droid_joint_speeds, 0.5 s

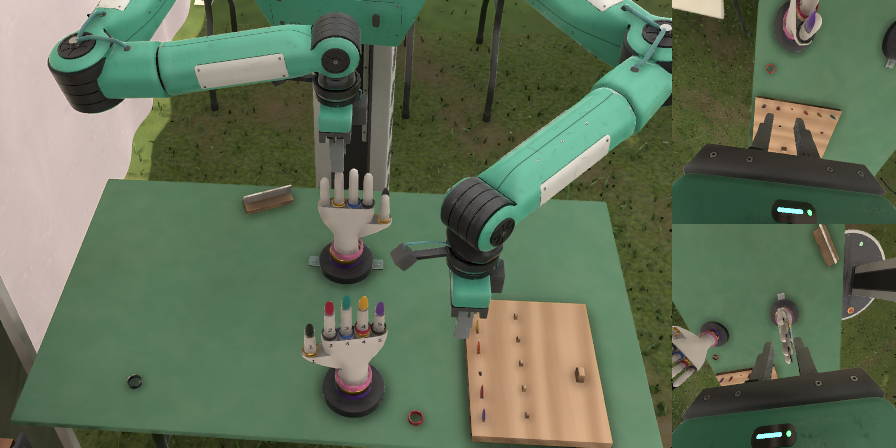R joints 81 12 -81 112 -96 99 4, 430 51 257, -1 1 -100, -100 -8 0, 31. L joints 89 40 -97 82 -90 83 -43, 679 266 198, 0 1 -100, -100 -9 0, 31. Torso joints 667. Base. Camera 1388 207 1094, -69 -12 -71, -16 99 -1

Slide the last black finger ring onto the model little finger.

[-0.04, 0.29, -0.01, -0.13, -0.06, -0.07, -0.42, 0.62, 0.00, 0.00, 0.00, 0.00, 0.00, 0.00, 0.00, 0.72, 0.000, 0.000, 0.000, 0.000]
